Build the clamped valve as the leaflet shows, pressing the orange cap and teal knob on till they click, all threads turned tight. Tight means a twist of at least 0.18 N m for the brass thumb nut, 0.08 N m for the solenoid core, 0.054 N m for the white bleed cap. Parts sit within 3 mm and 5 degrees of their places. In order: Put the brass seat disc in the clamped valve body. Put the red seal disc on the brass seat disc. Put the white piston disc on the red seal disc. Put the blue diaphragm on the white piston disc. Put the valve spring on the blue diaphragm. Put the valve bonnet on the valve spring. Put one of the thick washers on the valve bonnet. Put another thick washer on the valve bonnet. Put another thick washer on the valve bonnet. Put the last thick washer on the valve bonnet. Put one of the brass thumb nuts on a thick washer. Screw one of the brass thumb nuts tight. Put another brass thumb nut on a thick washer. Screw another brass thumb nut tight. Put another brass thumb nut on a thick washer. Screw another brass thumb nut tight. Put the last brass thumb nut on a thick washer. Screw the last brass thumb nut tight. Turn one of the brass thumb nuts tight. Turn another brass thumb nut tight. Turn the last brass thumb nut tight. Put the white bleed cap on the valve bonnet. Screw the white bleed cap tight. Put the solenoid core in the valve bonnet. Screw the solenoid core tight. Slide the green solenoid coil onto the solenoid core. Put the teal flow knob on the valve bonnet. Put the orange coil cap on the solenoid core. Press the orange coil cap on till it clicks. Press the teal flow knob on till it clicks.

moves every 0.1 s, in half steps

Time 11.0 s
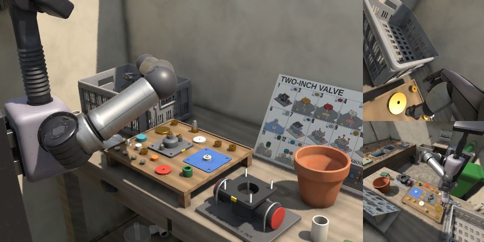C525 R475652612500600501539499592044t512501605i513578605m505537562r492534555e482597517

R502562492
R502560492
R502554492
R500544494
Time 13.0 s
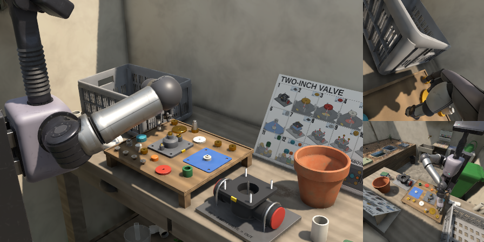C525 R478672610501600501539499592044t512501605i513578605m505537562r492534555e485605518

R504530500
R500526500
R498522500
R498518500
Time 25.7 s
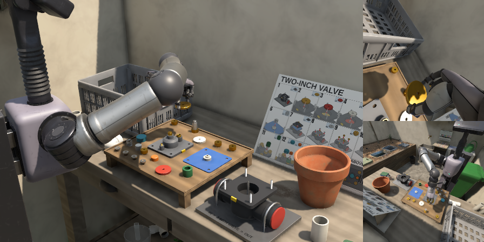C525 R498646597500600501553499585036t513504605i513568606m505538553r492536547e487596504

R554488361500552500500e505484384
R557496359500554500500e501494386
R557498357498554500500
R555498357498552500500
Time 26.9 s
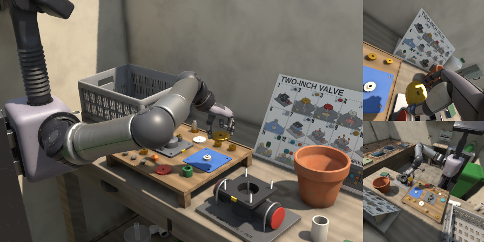C525 R526645532501600500598499518036t513504605i513568606m505538553r492536547e481600456

R545498383498544500500
R543498390498542500500
R540498400500538500500
R538496408500536500500
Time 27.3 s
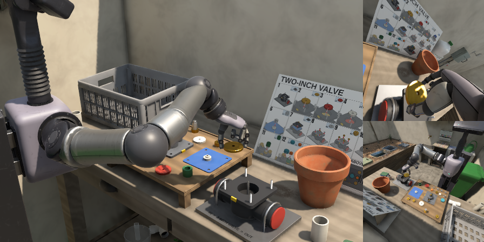C525 R533645515501600500600499495036t513504605i513568606m505538553r492536547e478606447

R533498418500532500500
R529498426498528500500
R524500435498524498500
R521500445498522500500
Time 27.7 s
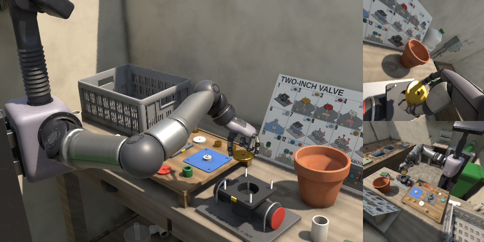C525 R538646503501600500598499481036t513504605i513568606m505538553r492536547e475610443

R517502455500518500500
R514506465500514500500
R507510476
R505510488
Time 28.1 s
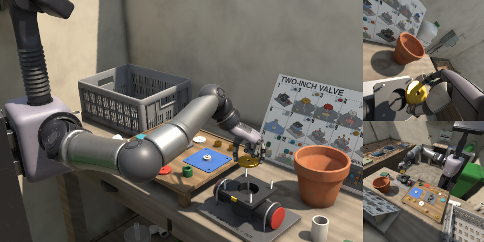C525 R540647497501600500596499473036t513504605i513568606m505538553r492536547e474612441

R500508496
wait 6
R498496504
hold
hold
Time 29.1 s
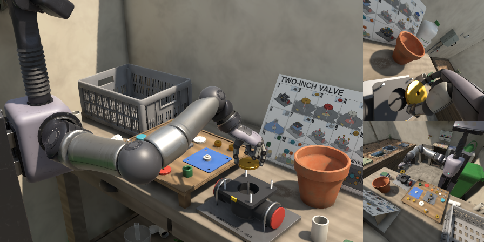C525 R541648497501600500596499473036t513504605i513568606m505538553r492536547e474613441

hold
R498504502
R498514504
R498526504
R498534504
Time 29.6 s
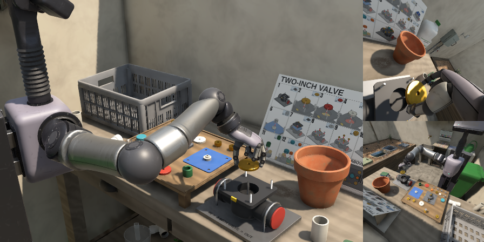C525 R541650498501600500596499473036t513504605i513568606m505538553r492536547e474613441

R498538504
R498540504
R498536504
R500530504
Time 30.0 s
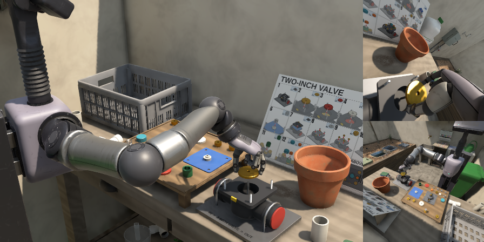C525 R541656498501600500596499473036t513504605i513568606m505538553r492536547e475614441

R498522502
R498516502
hold
hold
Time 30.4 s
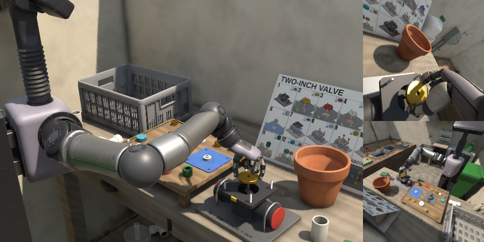C525 R541659498501600500596499473036t513504605i513568606m505538553r492536547e475615441

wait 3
R498498502
R498500500
R498504500
R498508500
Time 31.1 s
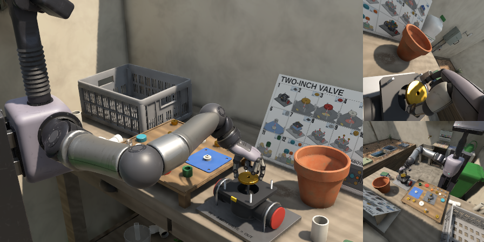C525 R541660498501600500596499473036t513504605i513568606m505538553r492536547e475615441

R498510500
R498512502
R498512502
R498514502
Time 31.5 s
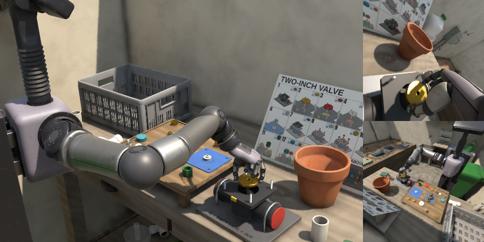C525 R541662498501600500596499473036t513504605i513568606m505538553r492536547e475615441

R498514502
R498514502
R498512502
R498512502
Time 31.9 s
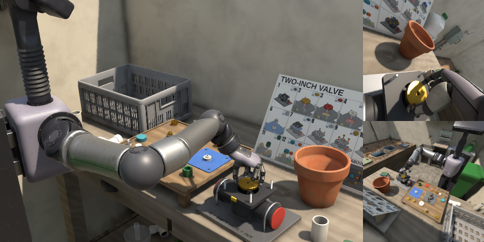C525 R541665498501600500596499473036t512504605i513568606m505538553r492536547e475616441

R498512502
R498514502
R498514502
R498512502
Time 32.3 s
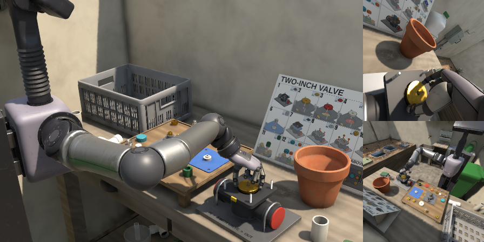C525 R541667498501600500596499473036t512504605i513568605m505538553r492536547e475616441

R498510502
R498498502
hold
hold
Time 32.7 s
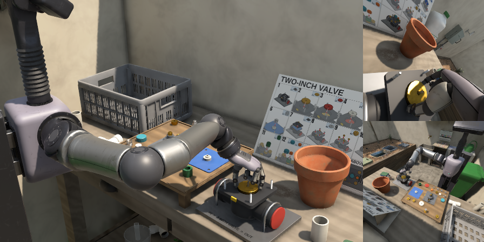C525 R540667498501600500596499473036t512505605i513569606m505538553r492536547e475616441

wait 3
R498496500
R498494500t500509500i500491499
Rt500503500i500497500
Rt500499500i500501500
Rt500498500i500502500
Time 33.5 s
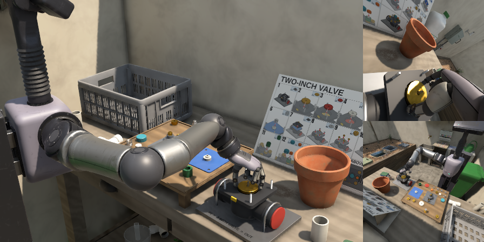C525 R540667498501600500596499473037t512504605i513570606m505538553r492536547e475616441

Rt500497500i500503500
Rt500495500i500508500m500499503r500499502
Rt500498500m500499506r500499504
Rm500499506r500500505
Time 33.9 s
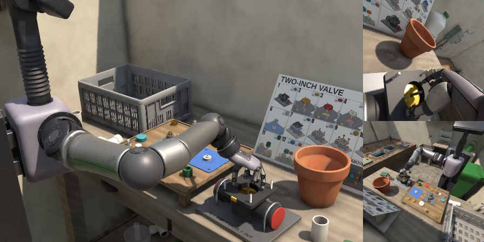C525 R540667498501600500596499473044t512500605i513576606m505537555r492535548e475616441

R500498502m500500505r500499505
R498490502m500500504r500499504
R498482502r500499503
R498470502m500500502r500499502
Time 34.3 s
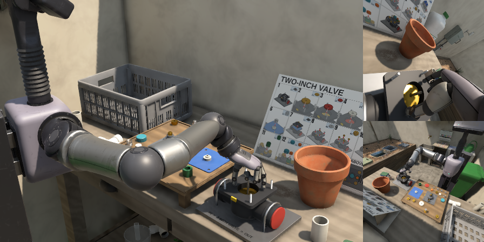C525 R541666498501600500596499473044t512500605i513577606m505536561r492534553e475616441

R498460502
R494448504500502500500r500500501
R485440511500506500500t500499500
R456448531500514500500t501504500i500496500
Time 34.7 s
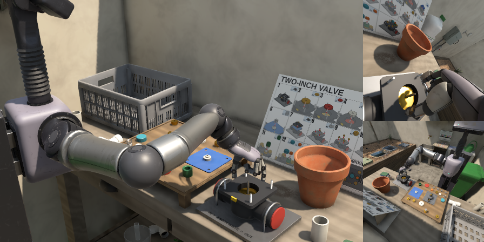C525 R540659498501600500596499472044t512500605i513577606m505536562r492534555e475615441

R425462554500524500500t500501500i499500500
R399480572500530500500t500503500i499497500
R387490579498534500500t500499500i500501500
R383498581498536500500
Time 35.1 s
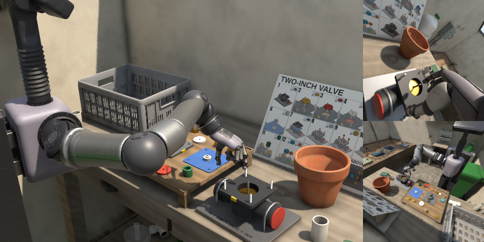C525 R527654507501600500591499459040t513503605i512575606m505536562r492534555e477608446

R381500581498538500500i500501500
R381500581500538500500t500504500i500495500m500500499r500500499
R381500581500536500500t500501500i500500499m500500501r500499500e518416607
R387500577500534500500t500502500i500498500m499500500r500499500e503404616
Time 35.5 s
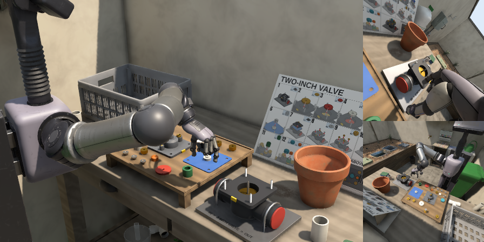C525 R509654520501600499582498442038t513504605i513573605m505536562r492534555e482598459

R391500574500534500500t500499500i500502500m500500501r500500501e495412618
R400500566500532500500e493432612
R406500562500530502500e496456604
R414504557500528502500
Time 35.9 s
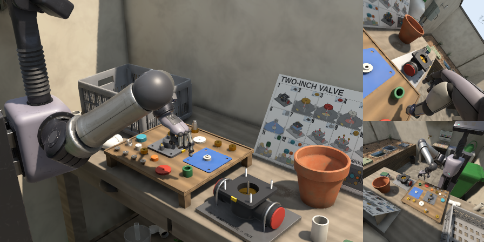C525 R493655530502600499571498429040t513503605i513575605m505536563r492534556e481586477

R423510553500524502500t500498500
R433518546500520500500t500503500i500496500m500500499r500500499
R446528539500516500500t500501500i500500499
R462538526500512500500t500503500i500497500
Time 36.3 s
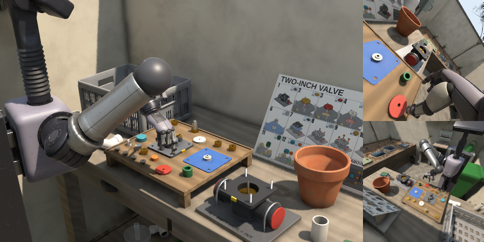C525 R482657537502600499562498421038t513504605i513573605m505536562r492534555e480583490

R477544515t500500499i500502500
R490542507m500500501
R496538502t500499500
R498528502r500500501
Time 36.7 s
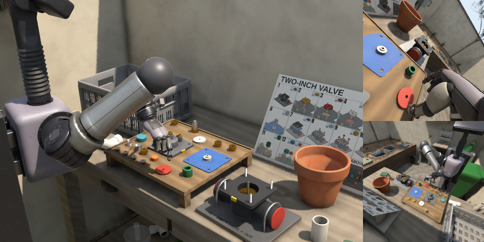C525 R479664539501600498559498419039t513504604i513574605m505536563r492534555e481585496

R498522500
hold
hold
hold
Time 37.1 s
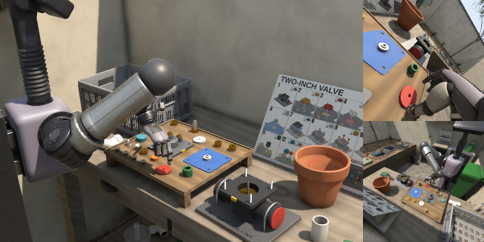C525 R479666539501600499559498420039t513504605i513575605m505536563r492534556e482586497

hold
hold
R498512502502500500500
R498524502
R498536502
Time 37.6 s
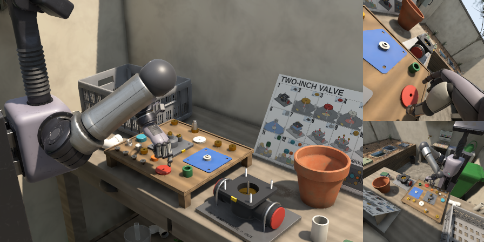C525 R479668539501600499559499419039t513504605i513575605m505536563r492534556e482587498

R498540500500500502500
R498538500
R498534500
R498528502
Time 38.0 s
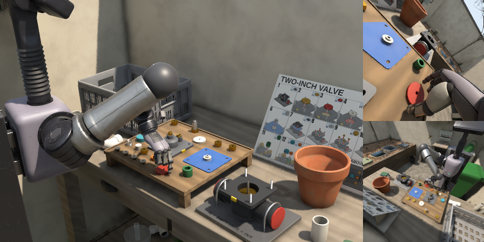C525 R479674539500600499559499420039t513504605i513575605m505536563r492534556e484590500

R500524502
R498518502
R498512500
R498512500500500500500
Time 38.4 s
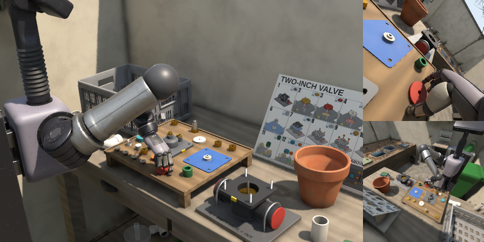C525 R479676539500600500559500420039t513504605i513575605m505536563r492534556e484591501

Rt500503500i500496500
Rt500504500i500495500
Ri500494500
Rt500505500
hold
Ri500494500
Rt500503500i500496500m500500499
Rt500508500i500491500m500500498r500500498
Rt501513500i501486500m500500497
Rt501514500i501485500m500500497r500500497
Rm500500497
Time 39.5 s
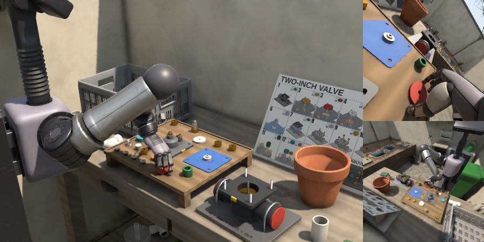C525 R479676539501600500559499419037t513505604i513572605m505536560r492534554e484591501

Rt501513500m500500497r500500498
Rt501512499i501487499r500500498
Rt501512499m500500497r500500498
hold
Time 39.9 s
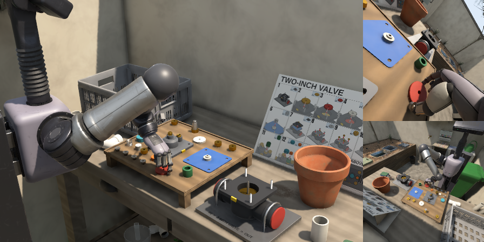C525 R479676539501600500559499420031t513509604i513569605m505537556r492534551e484591501

Rt501511500i501487499m500500497r500500498
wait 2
R500508502t501512499i501487499m500501499r500501498
R500502502
R500494502
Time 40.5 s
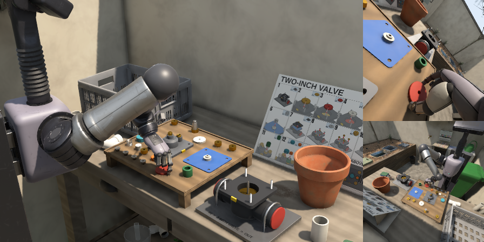C525 R479676539501600500559500419030t513510605i513568605m505537553r492535548e484591501

R500482502
R500468502m500500499r500501499
R498452500
R498436500
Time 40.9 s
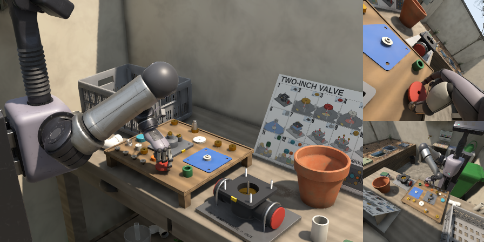C525 R480671539500600500559499419030t513510605i513568605m505537553r492536547e484589499

R502422498
R523416483500496500500
R550422465500490500500
R577442445500484500500
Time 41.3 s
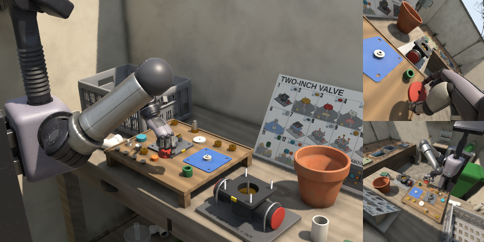C525 R484659537500600500561500421030t513510605i513568605m505537552r492536547e481584491

R596466432500480500500e503520386
R607484424500480500500
R611494423498478500500
R613498423498478498500
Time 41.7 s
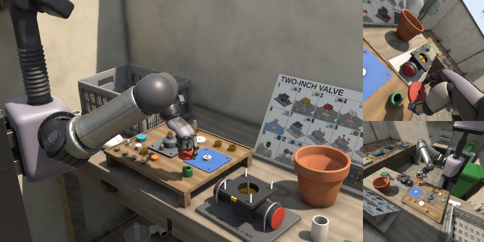C525 R501656525499600500570500428030t513510605i513568605m505537552r492536547e481588473

R611500423498478498500
R607500424498480498500
R603500428498480498500
R596500434500482498500
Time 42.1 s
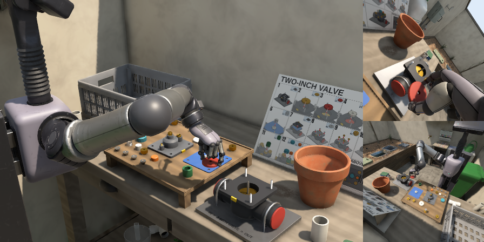C525 R517656514500600499577500437030t513510605i513568605m505537552r492536547e480594459

R588500439500482498500
R581500445500484498500
R573500448498486500500
R567502454498488500500
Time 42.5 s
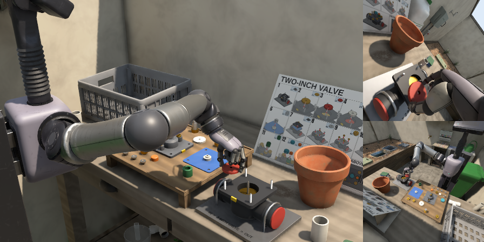C525 R530656505500600499582500443030t513510605i513568605m505537552r492536547e478599452

R559504457498488498500
R550508465500490498500
R542512470500492498500
R529518480
